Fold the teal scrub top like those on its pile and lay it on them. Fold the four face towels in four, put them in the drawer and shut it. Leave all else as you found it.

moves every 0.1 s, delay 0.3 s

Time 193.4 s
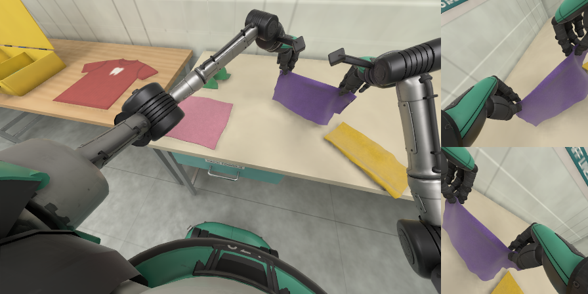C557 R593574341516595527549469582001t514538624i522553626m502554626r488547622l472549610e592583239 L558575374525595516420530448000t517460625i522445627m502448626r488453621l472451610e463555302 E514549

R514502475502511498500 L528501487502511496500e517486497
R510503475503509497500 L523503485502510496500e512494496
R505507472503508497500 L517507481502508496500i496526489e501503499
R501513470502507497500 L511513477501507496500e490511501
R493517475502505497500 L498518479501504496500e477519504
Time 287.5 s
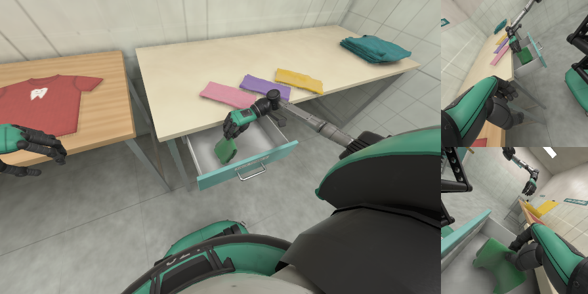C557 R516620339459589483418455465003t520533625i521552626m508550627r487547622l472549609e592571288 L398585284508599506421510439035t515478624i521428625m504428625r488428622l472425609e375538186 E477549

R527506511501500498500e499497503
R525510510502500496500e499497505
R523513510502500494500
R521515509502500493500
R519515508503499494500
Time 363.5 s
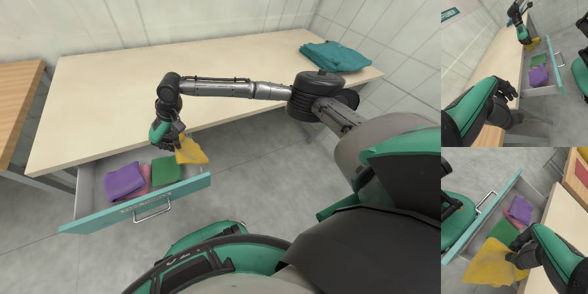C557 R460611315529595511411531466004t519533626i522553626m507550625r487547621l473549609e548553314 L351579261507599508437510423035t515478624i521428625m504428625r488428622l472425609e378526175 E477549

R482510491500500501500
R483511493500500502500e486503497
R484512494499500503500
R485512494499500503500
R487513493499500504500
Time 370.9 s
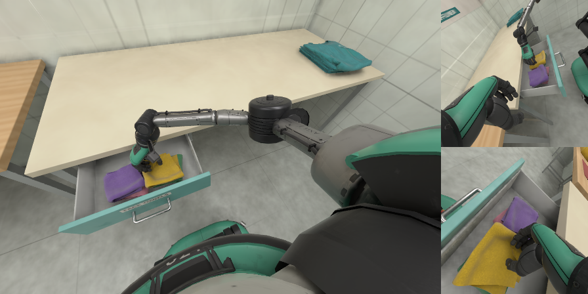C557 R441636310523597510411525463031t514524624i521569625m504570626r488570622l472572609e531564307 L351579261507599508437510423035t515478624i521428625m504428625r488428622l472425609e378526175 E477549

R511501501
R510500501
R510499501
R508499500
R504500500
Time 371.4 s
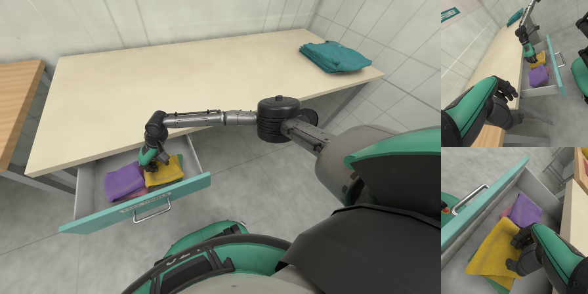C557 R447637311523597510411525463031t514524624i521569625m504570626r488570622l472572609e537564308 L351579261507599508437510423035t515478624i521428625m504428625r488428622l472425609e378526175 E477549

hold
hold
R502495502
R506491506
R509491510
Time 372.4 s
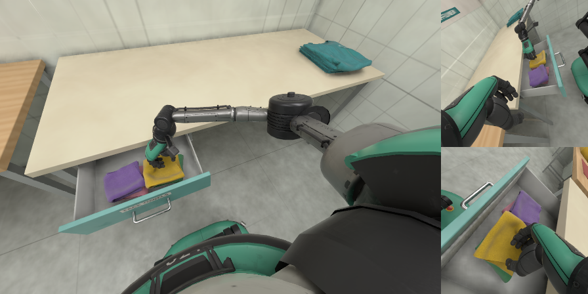C557 R453634315523597510411525463031t514524624i521569625m504570626r488570622l472572609e543563309 L351579261507599508437510423035t515478624i521428625m504428625r488428622l472425609e378526175 E477549

R505505501
R508502500e506497502
R509500499
R510499499
R510499499
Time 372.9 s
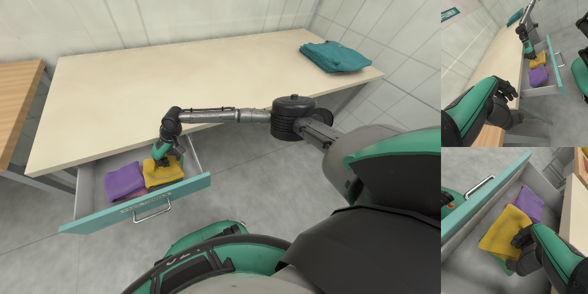C557 R457638317523597510411525463031t514524624i521569625m504570626r488570622l472572609e546564309 L351579261507599508437510423035t515478624i521428625m504428625r488428622l472425609e379526175 E477549

R509498499
R505495500
R501490500
R495481497
R491474495
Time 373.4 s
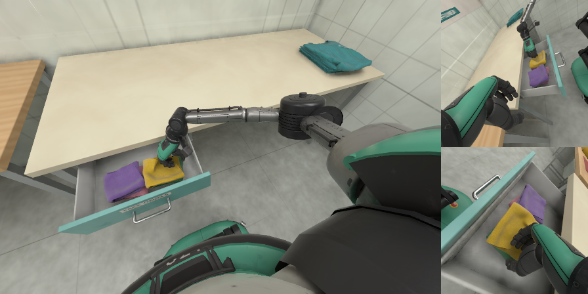C557 R462637316523597510411525463031t514524624i521569625m504570626r488570622l472572609e550563310 L351579261507599508437510423035t515478624i521428625m504428625r488428622l472425609e378526175 E477549

R485465493
R481458492
R479456490e483482506
R480461491e482482505
R487476495
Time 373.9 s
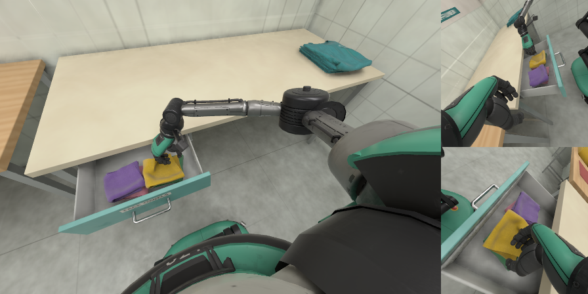C557 R456621314522597510411525463031t514524624i521569625m504570626r488570622l472572609e547558312 L351579261507599508437510423035t515478624i521428625m504428625r488428622l472425609e378526175 E477549

R496492498
hold
hold
hold
hold
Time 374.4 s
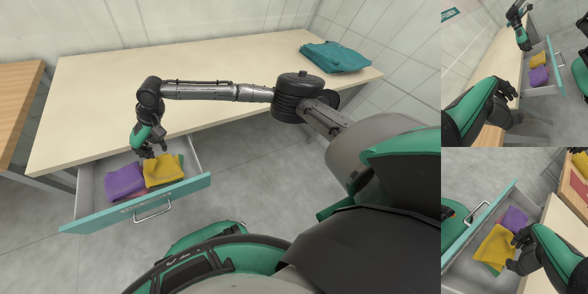C557 R450610311523597510411525463031t514524624i521569625m504570626r488570622l472572609e542553313 L351580261507599508437510423035t515478624i521428625m504428625r488428622l472425609e379526175 E477549

R505501503498501503500
R510502507497501507500
R514503509497502509500
R516503509496503510500
R518504510496502511500
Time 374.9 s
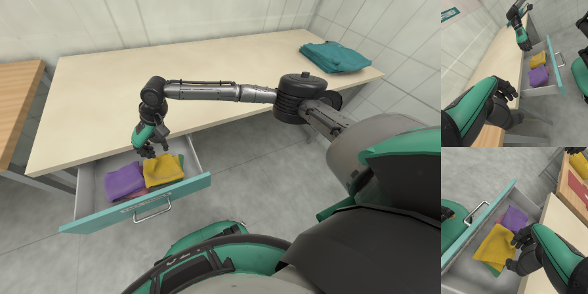C557 R453611313516598507409518463031t514524624i521569625m504570626r488570622l472572609e547554313 L351580261507599508437511423035t515478624i521428625m504428625r488428622l472425609e379526175 E477549

R518505511496502512500
R518505511495503513500
R519505511495503513500
R518505511495503512500
R516505510496502511500
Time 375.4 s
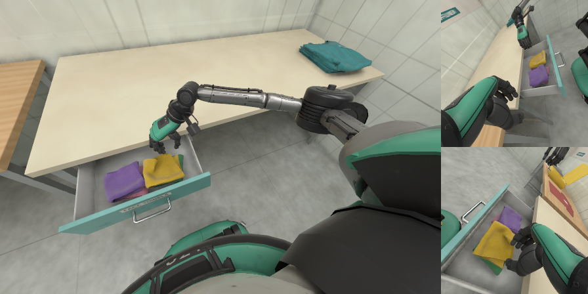C557 R461613318494600499406494467031t514524624i521569625m504570626r488570622l472572609e564559310 L351580261507599508437511423035t515478624i521428625m504428625r488428622l472425609e378526175 E477549

R514504508496502509500
R512504507497502507500
R507502504498501504500
hold
R500500500
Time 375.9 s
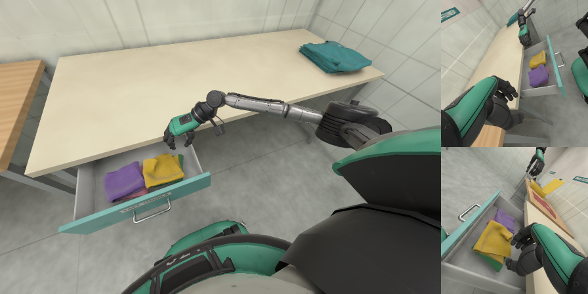C557 R468615322478597494407477472031t514524624i521569625m504570626r488570622l472572609e576563304 L351580261507599508437510423035t515478624i521428625m504428625r488428622l472425609e378526175 E477549

R500500500500500500500
R500500500
Rt501497500i500503500m500503500r500503500l500503500
R496503498502500500500t501493500i500507500m500507500r500507500l500508500
R492507496503500499500e494499503
R489510494503500498500t500496500i500504500
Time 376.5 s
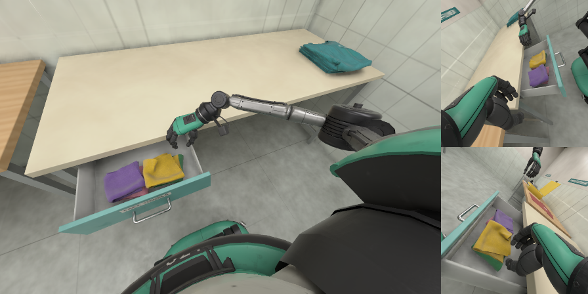C557 R469616323476597493407475472032t515523624i521570625m504570626r488571622l472572609e577564303 L351580261507599508437510423035t515478624i521428625m504428625r488428622l472425609e378526175 E477549

R487510494504500498500
R486511493505500498500
R486512493505500498500
R485513493505501498500
R485514493506501499500
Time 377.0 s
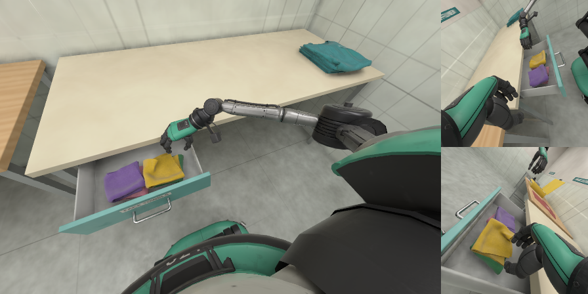C557 R463621320479598499407480471045t515517624i521576625m504577626r488577622l472579609e572565305 L351580261507599508437510423035t515478624i521428625m504428625r488428622l472425609e378526175 E477549

R488516494504500499500
R492519496502500499500
R494520499
R495520499
R497519500
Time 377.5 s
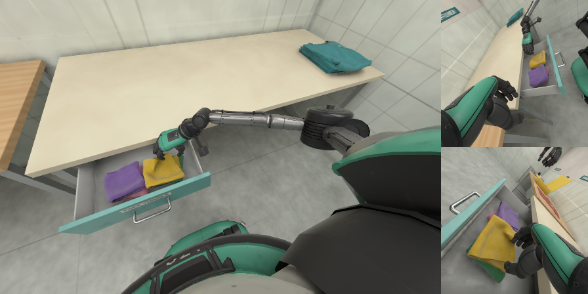C557 R456630318483598507406485470045t515517624i521576625m504577626r488577622l472579609e565568305 L351580261507599508437510423035t515478624i521428625m504428625r488428622l472425609e379526175 E477549

R498517499
R500515500e496504499
R500513500
R500507500
hold
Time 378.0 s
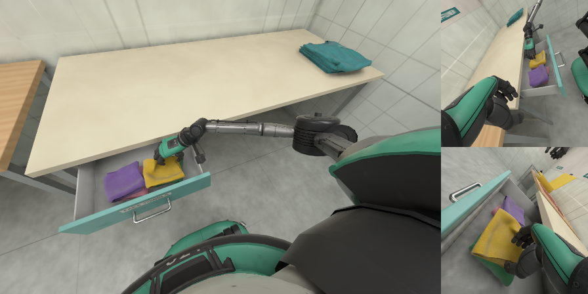C557 R454641318483598507406485470045t515517624i521576625m504577626r488577622l472579609e561572303 L351580261507599508437510423035t515478624i521428625m504428625r488428622l472425609e378526175 E477549

hold
R501503500
R500505500
R500504500
hold
hold
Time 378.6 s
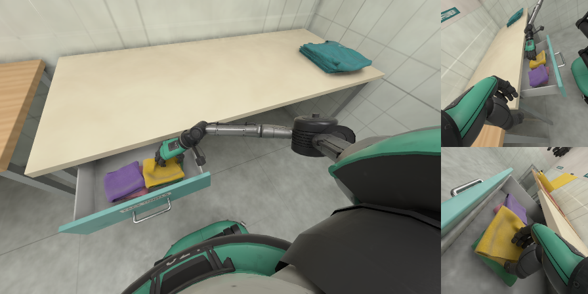C557 R454643317482598507406485470045t515517624i521576625m504577626r488577622l472579609e561573303 L351579261507599508437510423035t515478624i521428625m504428625r488428622l472425609e378526175 E477549

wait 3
Rt500499501i501501500
Ri500491500m500491500
Ri501493501m500493501
Ri501493501m500492501
Ri500492500m500491500
Ri499491499m500490499
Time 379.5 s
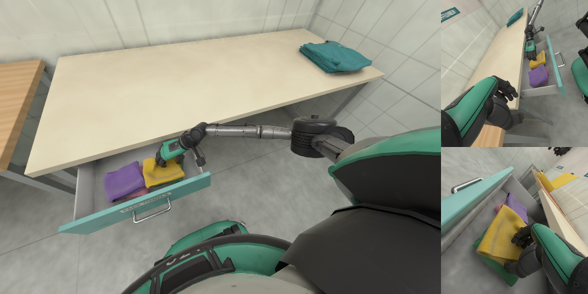C557 R454643317482598507406485470041t515517625i521573626m504572626r488577622l472579609e561573303 L351579261507599508437510423035t515478624i521428625m504428625r488428622l472425609e378526175 E477549

Ri499491499
hold
hold
hold
hold
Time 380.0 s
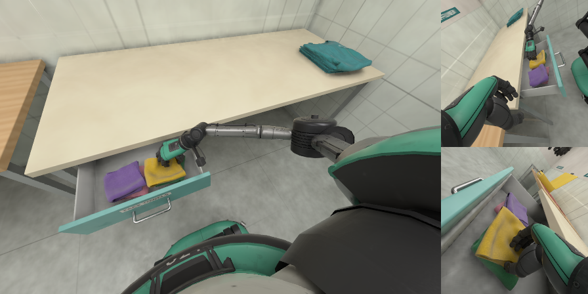C557 R454643317482598507406485470031t515516625i521562626m504561626r488577622l472579609e561573303 L351579261507599508437510423035t515478624i521428625m504428625r488428622l472425609e378526175 E477549

R500494500
R500486500
R500481501
R501479501499500500500
R503476501497499500500
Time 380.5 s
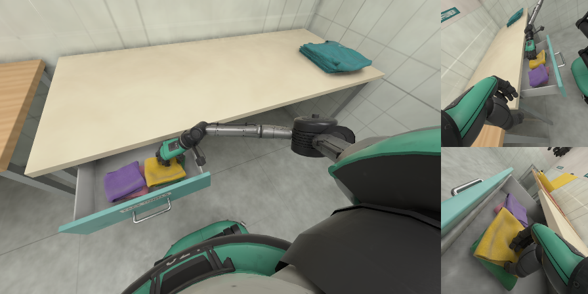C557 R454640317482598507406485470029t515516625i521560626m504560626r488577622l472579609e562572303 L351579261507599508437510423035t515478624i521428625m504428625r488428622l472425609e379526175 E477549

R505475501496499501500
R506475501495499501500
R508475502495500501500
R511478505496501501500e513489503
R515481507496502502500
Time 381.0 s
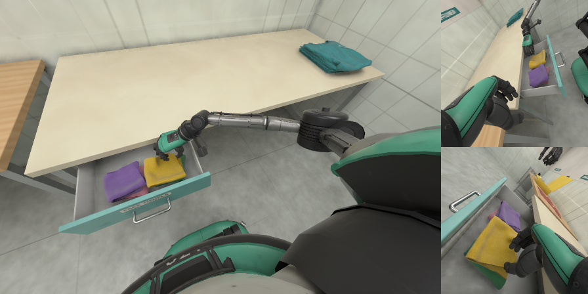C557 R456628318481598502406483470029t515516625i521559626m504560626r488577622l472579609e565568305 L351579261507599508437510423035t515478624i521428625m504428625r488428622l472425609e378526175 E477549

R516483507496502502500
R515485506497501502500
R513487505497501502500
R511489505497501502500
R506493503
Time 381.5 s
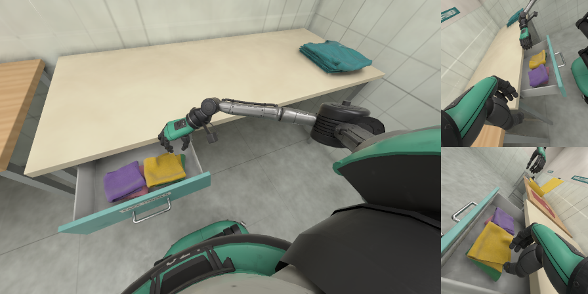C557 R463617320478597496406478474029t515516625i521559626m504560626r488577622l472579609e573563305 L351579261507599508437510423035t515478624i521428625m504428625r488428622l472425609e378526175 E477549

hold
hold
hold
R493502497501500499500t500505500i500513500m500513500r500496500l500495500
R486504494502499498500t500503500i500515500r500498500l500497500
R482505492503498498500t500502499m500511499
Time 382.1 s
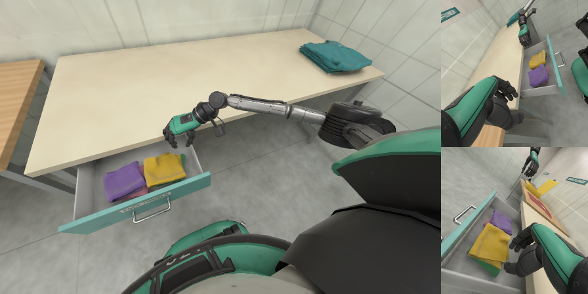C557 R466614322476597494406475475029t515516625i521559626m504560626r488577622l472579609e576563304 L351579261507599508437510423035t515478624i521428625m504428625r488428622l472425609e379526175 E477549

R480505491503498497500
R478506490503498497500m500502500
R476507489504497497500
R475507489504497497500e474499506
R474507488504498496500
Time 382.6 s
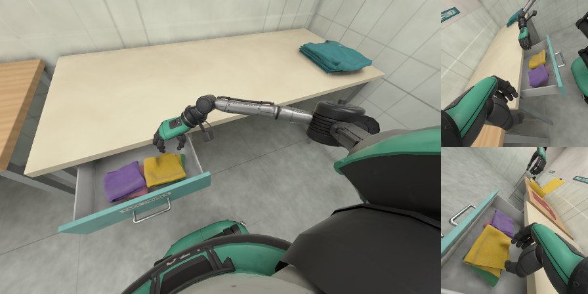C557 R457617318481598497406481471040t515519624i521574626m504574625r488575622l472576609e567564306 L351579261507599508437510423035t515478624i521428625m504428625r488428622l472425609e379526175 E477549

R473508488504497496500
R474510488504497497500
R477514491505498497500
R480519493505498498500
R482521494504498498500
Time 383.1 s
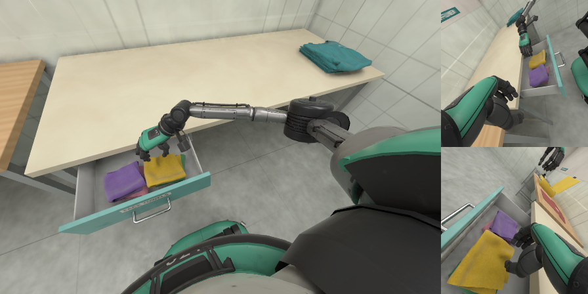C557 R441623311488599504407491465040t515519624i521574626m504574625r488575622l472576609e551565308 L351579261507599508437510423035t515478624i521428625m504428625r488428622l472425609e379526175 E477549

R485522495504498498500
R491521497
R497521499
R501520499
R501517500
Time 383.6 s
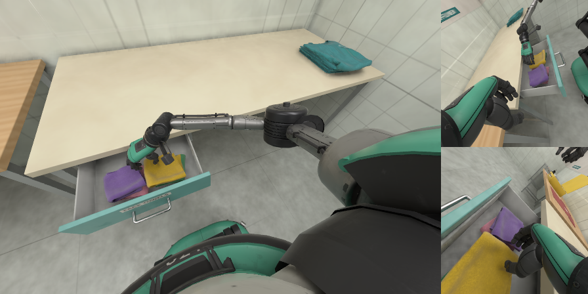C557 R434635309492599510408496461040t515519624i521574626m504574625r488575622l472576609e540569306 L351579261507599508437510423035t515478624i521428625m504428625r488428622l472425609e379526175 E477549

R501510500
R500503500
hold
hold
R498500499
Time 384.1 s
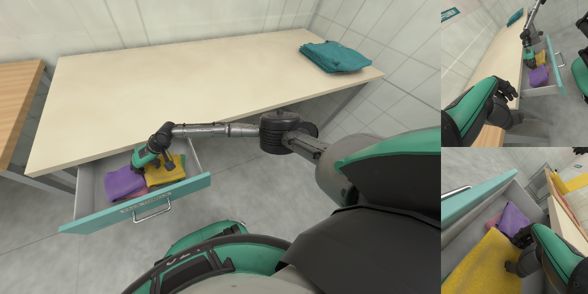C557 R434641309491599510408496462040t515519624i521574626m504574625r488575622l472576609e539572304 L351579261507599508437510423035t515478624i521428625m504428625r488428622l472425609e379526175 E477549

R496502498
R497503498
R499504499
Rt500501501
hold
hold
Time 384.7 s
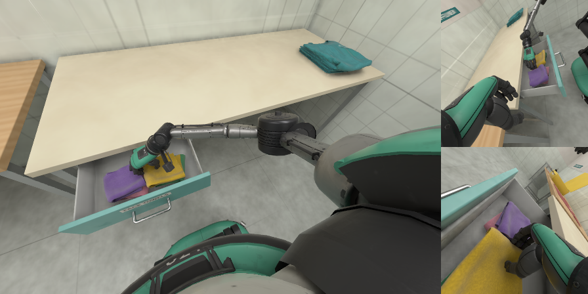C557 R433642309492599510408496462041t515518624i521574626m504574625r488575622l472576609e537573303 L351579261507599508437510423035t515478624i521428625m504428625r488428622l472425609e379526175 E477549

hold
Rt500505500i500496500m500497500r500497500l500497500
Rt500508499i500494500m500495500r500495500l500495500
Rt500508499i500494500m500495500r500495500l500495500
Rt500507500i500494500m500495500r500495500l500495500
Ri500494500m500495500r500495500l500495500
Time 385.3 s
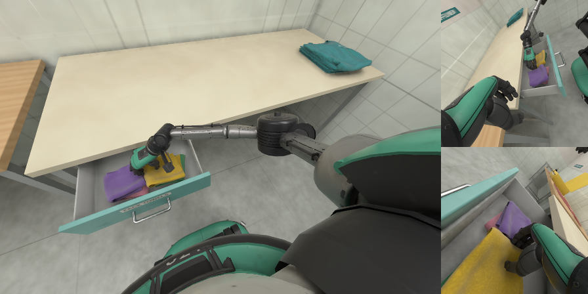C557 R433642309492599510408496462035t515522625i521571626m504572625r488572622l472574609e537573303 L351579261507599508437510423035t515478624i521428625m504428625r488428622l472425609e378526175 E477549

Rt501506500i500493500m500495500r500495500l500495500
Rt501507499i500493499m500495500r500495500l500495500
Rt500508499i500493499m500495500r500495500l500495500
Rt500508499i500493499m500494499r500495500l500495500
Rm500494500r500495500l500495500
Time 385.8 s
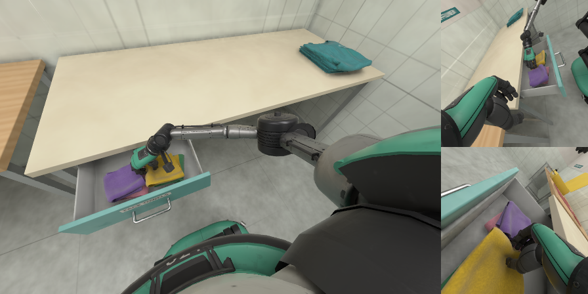C557 R433642309492599510408496462022t515527625i521563626m504565626r488565622l472566609e537573303 L351579261507599508437510423035t515478624i521428625m504428625r488428622l472425609e378526175 E477549

Rt501502499i500494500m500494500r500495500l500495500
Ri500493500m500494500r500495500l500495500
Ri500492499m500493499r500495500l500495500
Ri500491498m500493499r500495500l500495500
Ri500492498m500492499r500494500l500495500
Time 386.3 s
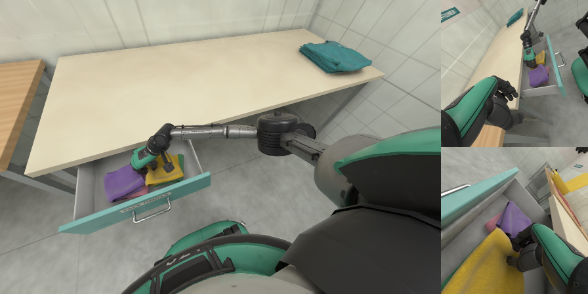C557 R433642309491599510408496462014t515529625i521558626m504558626r488557622l472558609e537573303 L351579261507599508437510423035t515478624i521428625m504428625r488428622l472425609e378526175 E477549

Ri500493498m500492499r500494500l500495500
Rt501513498i499493498m501496498
Rt502527492i498487495m501493496r500497499
Rt504539485i497480491m501490494
Rt505541482i498478490m501488493
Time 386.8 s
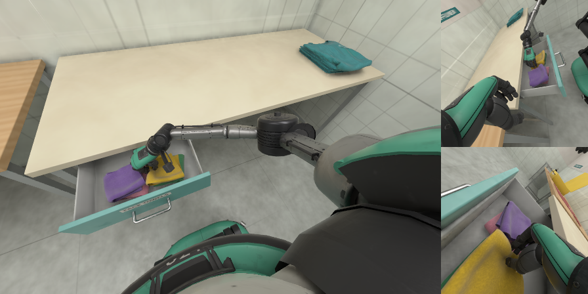C557 R433642309491599510408496462011t515526625i521551626m503551627r488549622l472550609e537573303 L351579261507599508437510423035t515478624i521428625m504428625r488428622l472425609e378526175 E477549

hold
Rt504541482i497478489m503487493
hold
Ri497477489
hold
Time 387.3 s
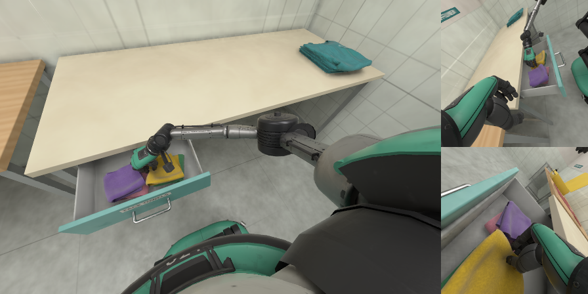C557 R433642309492599510408496462006t515530625i521551626m502551626r487548622l472549609e537573303 L351579261507599508437510423035t515478624i521428625m504428625r488428622l472425609e378526175 E477549

R500499500m502486493
R502492500e502494505
R503485500
R504480500
R506477500
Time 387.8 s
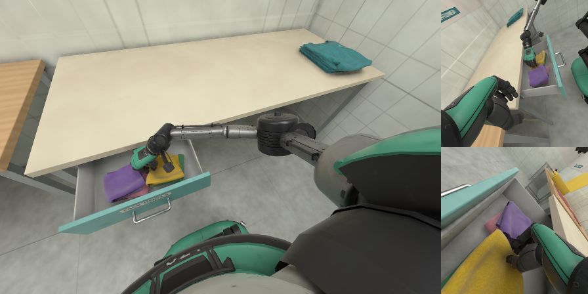C557 R433642309492599510408496462006t516530625i522551626m506551627r487548622l472549609e538572304 L351579261507599508437510423035t515478624i521428625m504428625r488428622l472425609e378526175 E477549

R508475501499500498500
R511475501498501497500
R513474501497501497500
R514473502496502497500
R515472503496502496500
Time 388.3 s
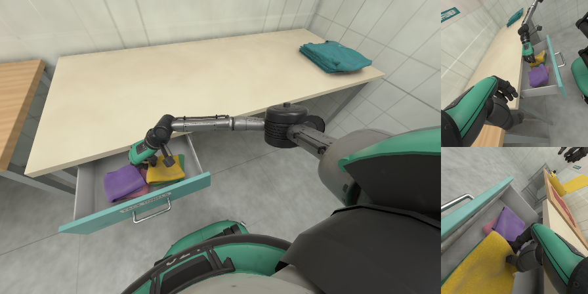C557 R436630309493599509408497462006t516530625i522551626m508551627r487548622l472549609e543566308 L351579261507599508437510423035t515478624i521428625m504428625r488428622l472425609e378526175 E477549

R516472503496502496500e512484508
R517472505497502498500
R519473506498502499500
R519473507498502499500t504541481
R519474507498503499500
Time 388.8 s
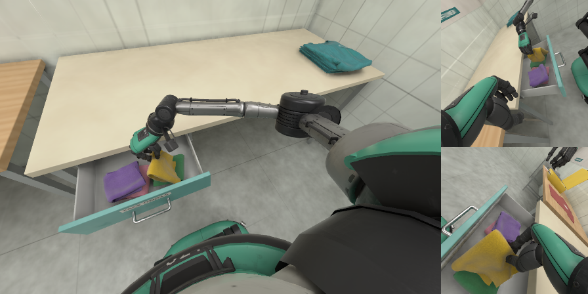C557 R445615310499600503406500465006t516530625i522551626m508551627r487548622l472549609e551559311 L351579261507599508437510423035t515478624i521428625m504428625r488428622l472425609e379526175 E477549

R516473507499503499500
R514473506499503499500
R512474505499503499500
R511475505499504499500
R509476505500504500500
